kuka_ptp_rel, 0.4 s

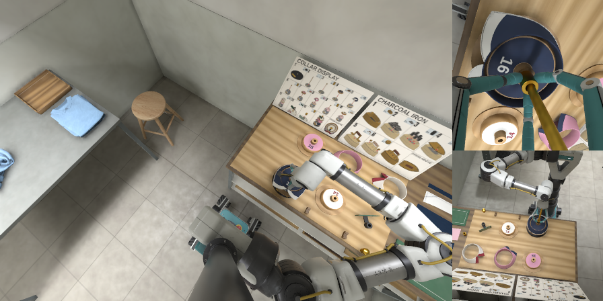R joints 103 46 -101 129 -103 83 -92, 424 -117 133, 28 -3 -96, 96 -6 28, 19, tips 0 -15 199, 13 9 199, -15 10 199. Torso joints 338. Base. Camera 62 25 1037, 29 21 -93, 58 -82 0

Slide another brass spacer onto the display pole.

GRIP(31.7)
SET_thumb({thumb_x 0.0, thumb_y -10.8, thumb_z 1.2})
SET_index({index_x 17.2, index_y 7.8, index_z 4.1})
SET_middle({middle_x -17.9, middle_y 8.0, middle_z 4.2})
